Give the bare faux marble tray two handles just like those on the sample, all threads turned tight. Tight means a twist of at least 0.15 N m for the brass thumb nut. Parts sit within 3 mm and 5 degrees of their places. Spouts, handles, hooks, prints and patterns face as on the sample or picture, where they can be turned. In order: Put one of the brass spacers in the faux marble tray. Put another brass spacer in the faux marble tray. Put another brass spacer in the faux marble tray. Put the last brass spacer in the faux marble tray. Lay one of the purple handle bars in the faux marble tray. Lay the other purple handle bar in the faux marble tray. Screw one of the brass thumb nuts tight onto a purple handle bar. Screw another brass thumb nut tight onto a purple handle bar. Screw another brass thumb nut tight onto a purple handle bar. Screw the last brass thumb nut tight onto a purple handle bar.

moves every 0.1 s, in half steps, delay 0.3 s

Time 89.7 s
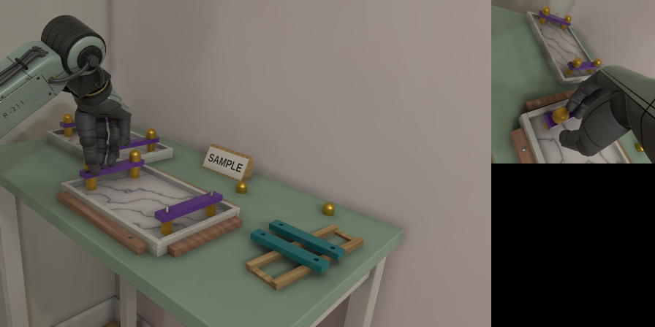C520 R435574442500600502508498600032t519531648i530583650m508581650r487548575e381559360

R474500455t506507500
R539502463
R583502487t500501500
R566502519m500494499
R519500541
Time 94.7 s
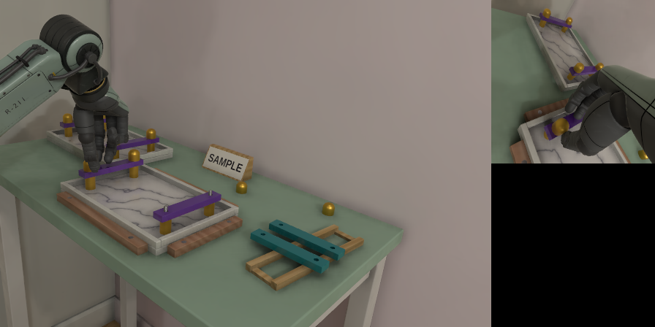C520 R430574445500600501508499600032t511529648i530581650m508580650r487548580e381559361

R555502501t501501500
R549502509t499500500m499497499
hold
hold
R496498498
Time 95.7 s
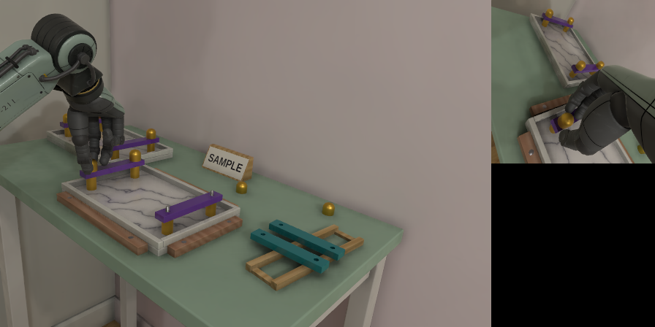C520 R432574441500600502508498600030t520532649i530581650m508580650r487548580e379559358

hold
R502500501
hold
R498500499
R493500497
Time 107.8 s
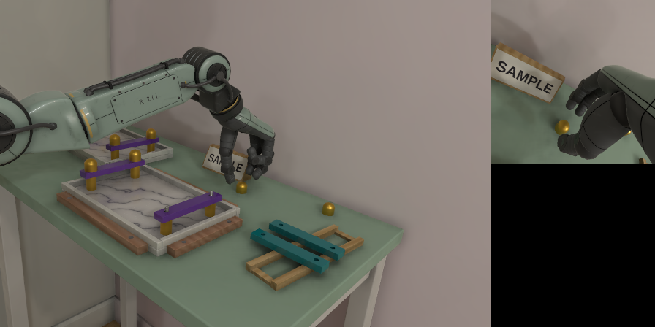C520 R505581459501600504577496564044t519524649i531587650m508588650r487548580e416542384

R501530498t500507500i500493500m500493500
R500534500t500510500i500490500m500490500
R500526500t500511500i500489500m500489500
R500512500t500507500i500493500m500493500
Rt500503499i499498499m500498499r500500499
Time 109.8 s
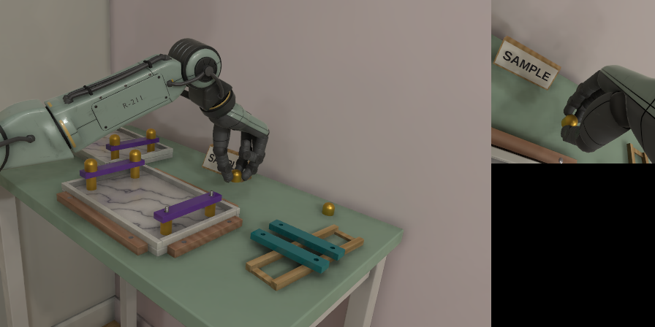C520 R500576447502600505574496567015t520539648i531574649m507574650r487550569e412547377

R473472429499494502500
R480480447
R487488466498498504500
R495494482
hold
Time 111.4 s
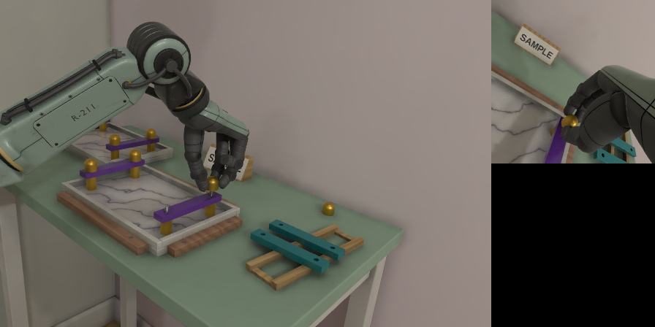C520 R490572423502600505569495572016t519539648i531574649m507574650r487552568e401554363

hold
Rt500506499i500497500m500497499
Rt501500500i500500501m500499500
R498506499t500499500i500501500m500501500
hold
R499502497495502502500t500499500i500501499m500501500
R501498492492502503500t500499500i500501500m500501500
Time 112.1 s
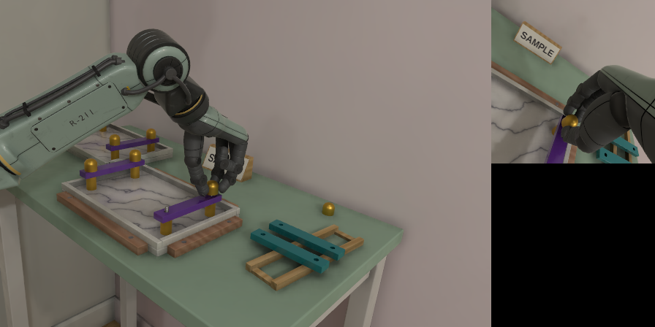C520 R490573423503600505569494572016t519538648i531574650m507574650r487552568e400554363

R507498479495500502500t500497500i500503500m500503500
R516500470i499502500m500503500
R528500491i499499499
R529500524i498496498m500501500
R493498554t500499500i500498499m500501500r500499502
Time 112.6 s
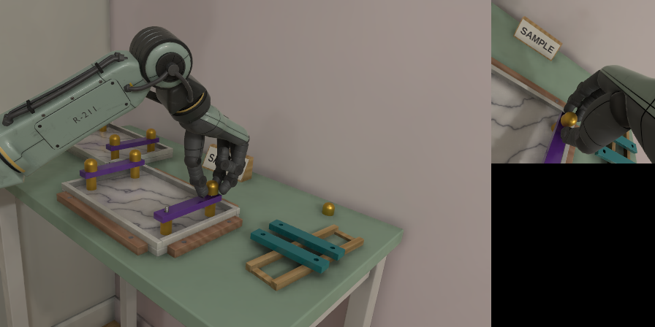C520 R490574421501600502570498572023t519537648i532580650m507576650r487552568e401554364

R451500559t500498501i500501500m500501500r500498506
R438500527
R453500483t506506500i500501501r500499505
R505500445t502501500r500499504
R554502434r500499504
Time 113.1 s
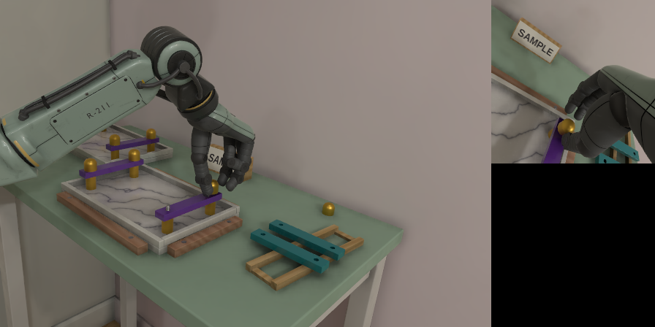C520 R491574427501600501570499572032t514528649i531579649m508579650r487551570e403553366

R563502472t500499500m500494498
R542502519
R491498553r500500501
R449498560r500500501
R438498527
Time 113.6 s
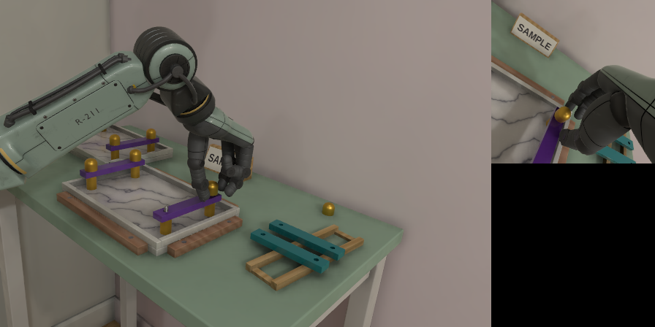C520 R494574419501600502570498572029t520533649i531582650m508580650r487549577e403553364

R455500482
R507500446r500500501
R554500434m500499500
R561502471m499494499
R542502519
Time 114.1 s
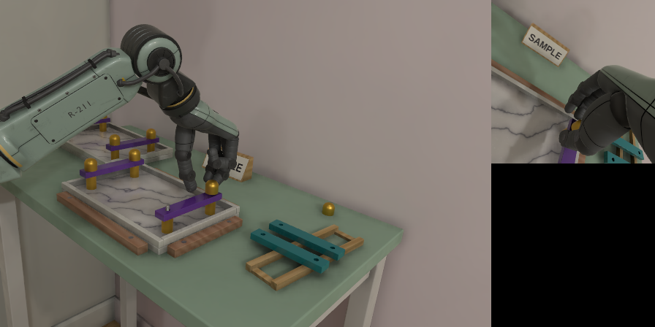C520 R485574426502600501570498572030t520531649i531580650m508582650r487549578e398555365

R493500554m500499500
R450500558
R438498525m500501500
R455498482
R507500446
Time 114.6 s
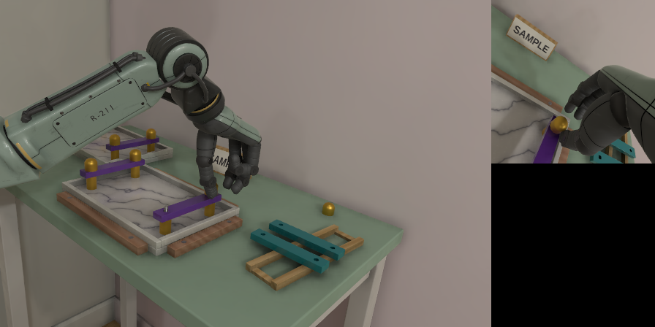C520 R494574424501600502570498572030t517531649i531580650m508580650r487549579e405552366

R553502436
R561504471m500494498
R542502519
R493500554m500499500
R449498560
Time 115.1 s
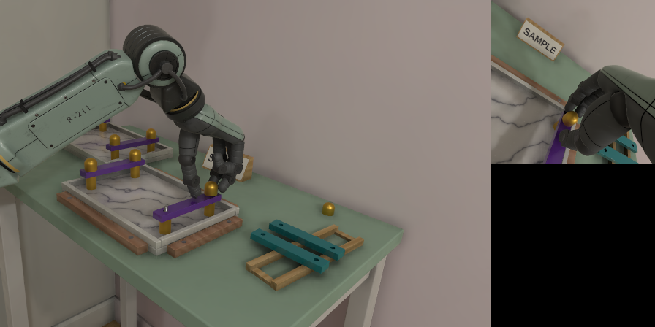C520 R490573420502600502569497572033t520532649i532585651m508583650r487549579e401554363

R438498527
R455500482
R508502444
R554502434
R561502471
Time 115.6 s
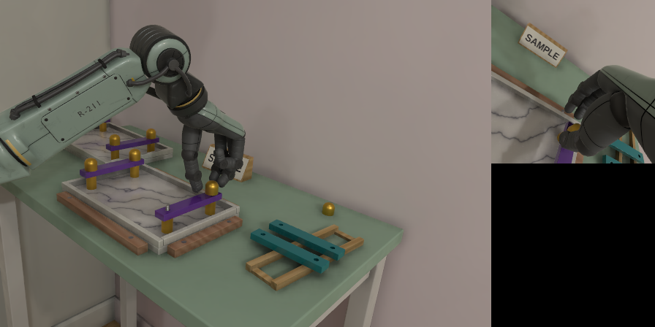C520 R487574428501600501570498572030t519531649i531580650m508580650r487549579e400554366

R542502519
R493500554
R449498560
R438498527
R455500482
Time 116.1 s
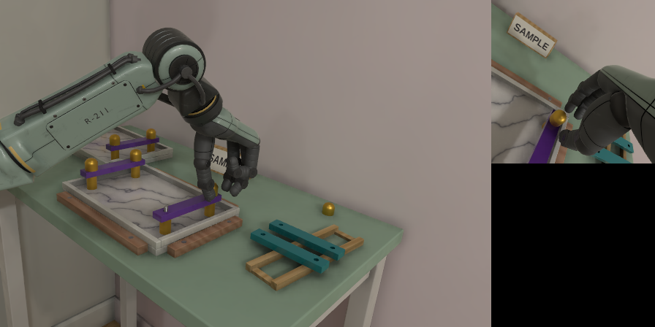C520 R495574421501600502570498572030t520532649i531580650m508580650r487549579e405552365

R508502444
R554502434
R561502471
R542502519
R493500554
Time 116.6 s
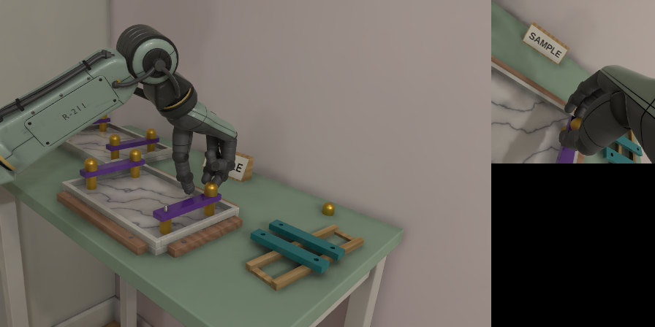C520 R486573423502600502569497572032t520532649i531580650m509586651r487549579e398555364

R449498560
R438498525
R455500482
R507500446
R554502434
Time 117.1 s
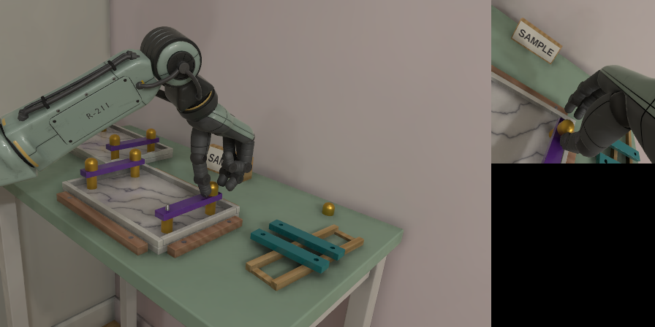C520 R490574427501600501570499572033t517528649i531580650m508580650r487549579e403553366

R561502471
R543502517
R493500554
R451498561
R438498527
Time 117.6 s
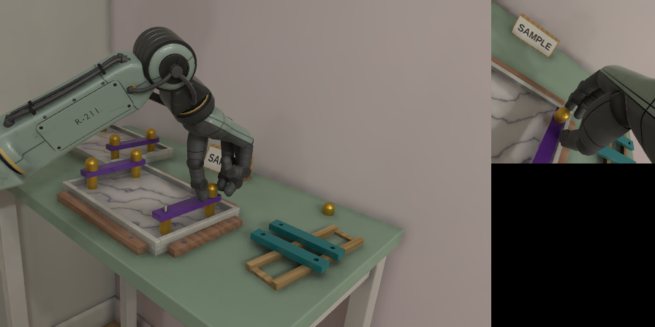C520 R493574419501600502569498572030t520532649i531582650m508581650r487549579e403553363

R451500487t507505500
R501500463t501502500
R543500462
R542502475t499500500
hold
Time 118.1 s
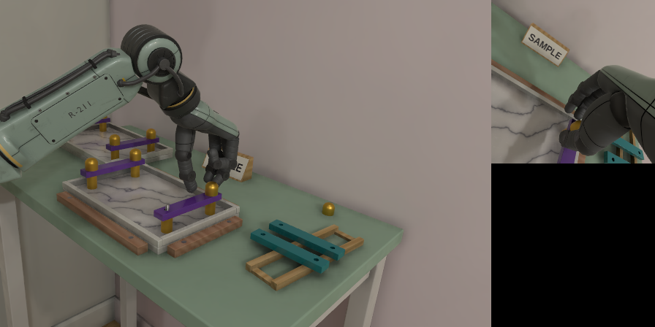C520 R485574426502600501570498572031t520531649i531580650m508582650r487549579e398555365

hold
hold
hold
hold
R503500499
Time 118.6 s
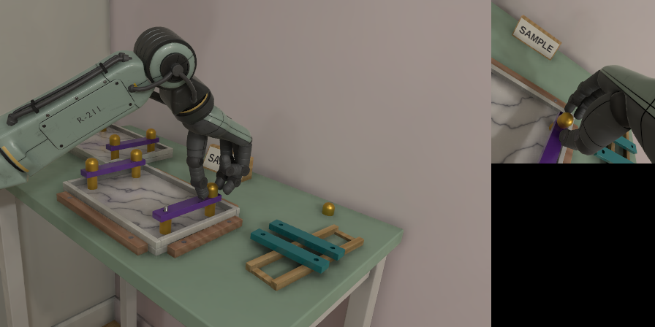C520 R491574421501600502570498572029t519532649i531580650m508580650r487549579e402554364

R503500499
R500500500
hold
hold
hold
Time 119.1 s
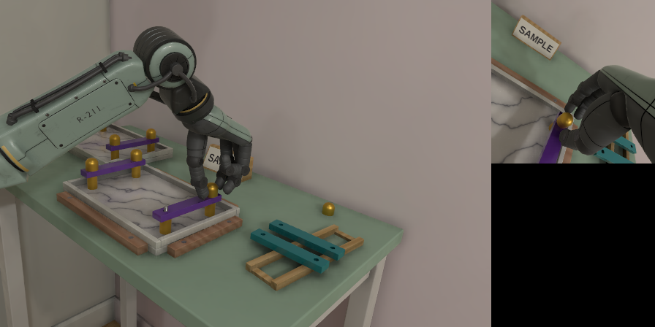C520 R491574421501600502570498572029t519532649i531580650m508580650r487549579e402554364

R495502506501500498500t500503500i500496500m500496500
R490502513502500496500t500505500i500495500m500495500
Ri500495500m500495500
Rt500505500i500494500m500495500
R500500500t500499500i500494500m500495500
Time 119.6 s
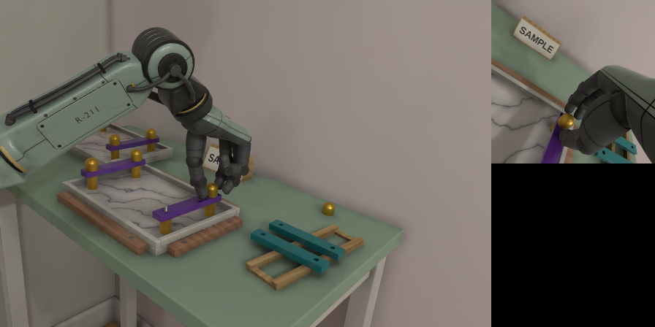C520 R491574422502600502570497572026t519533649i531578650m508579650r487549579e401554364

Rt500499500i500494500m500499500
Rt501515496i499493498m500493497r500500499
R500502500t503531489i498487495m499487494r500500496
Rt505542481i496482491m499481490
R500502500500502500500t504535486i497485494m499485493r500500496
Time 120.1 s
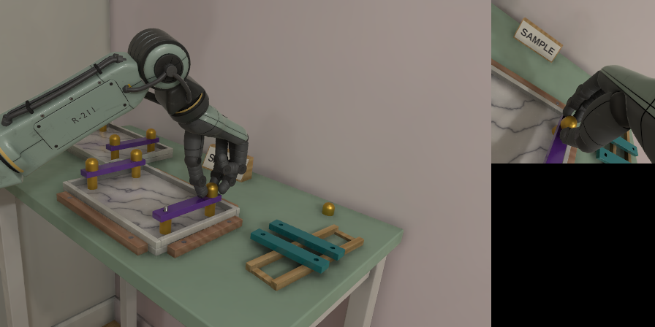C520 R490574423503600502570496572019t519535649i531572651m508574651r487549579e400554364

R502502501501516498500t503528490i497488495m499488494r500500497
R502500501501532498500t503529489i498487495m499487494r500500497
R502500501500538500500t504533486i497485494m499485493r500501497
R503500499500540500500t506537484i497483493m500482491r500501497
R503500499500540500500t507539483i497483493r500501497
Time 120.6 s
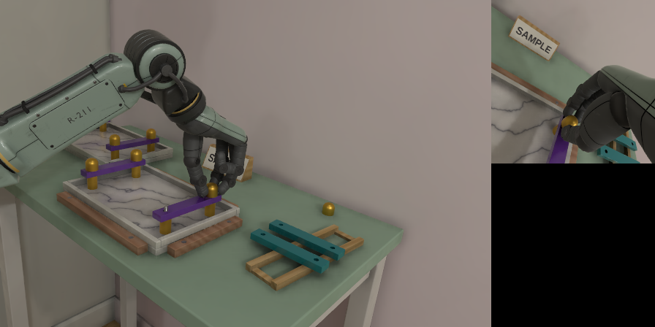C520 R490574423503600502575496566014t519539648i531571650m507573650r487549574e399554364

R503500499500536500500t508538483m500481491r500501497
R503500499501522498500r500501497
hold
R501500498500502500500
Rt511538483m497480490r500501499
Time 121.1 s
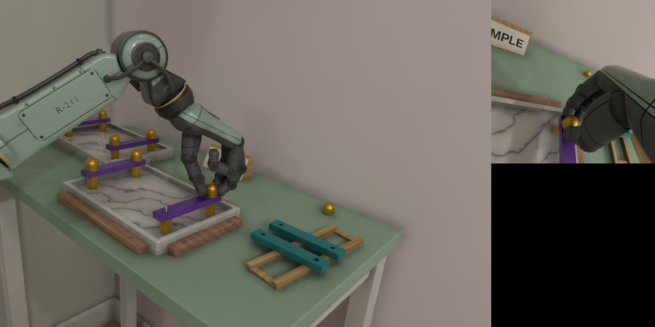C520 R490574423504600501593496537013t515539648i531570649m509574650r487550569e396555366

R503500499500504500500
R503500497500518500500
R503500497500532500500t512538482
R503500497500538500500
R502500496500540500500
